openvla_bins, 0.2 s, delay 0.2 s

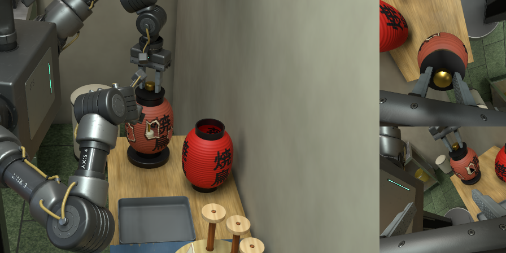R -186 -47 1473, -18 -1 98, 90 39 17, 110. L -117 -120 1772, -6 83 55, -91 -27 32, 41. Camera 1137, 6 -83 -55

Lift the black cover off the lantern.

128 128 128 128 128 128 255 128 128 128 127 144 139 2
